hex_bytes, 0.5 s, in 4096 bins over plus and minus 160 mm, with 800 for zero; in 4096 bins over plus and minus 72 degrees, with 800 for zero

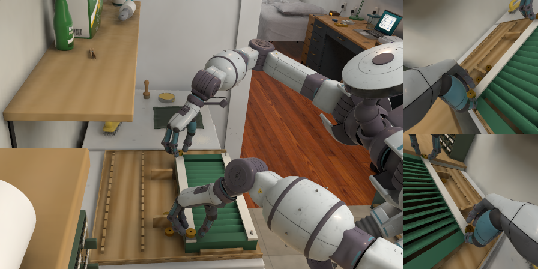R -26 741 1234, -3 100 -3, -75 -4 -66, 29, tips 22 33 153, 34 82 154, 9 83 154. L 29 742 826, -4 100 0, 97 4 -25, 29, tips 22 -33 153, 34 -83 154, 9 -83 155. Base. Camera 825, 3 48 88, 100 -7 0

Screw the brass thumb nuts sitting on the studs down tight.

7F77FF8137FA82E3E8C0B8008008008008008008008008008207FD80B7F37D9402C0980080080080080180D800800800800800800
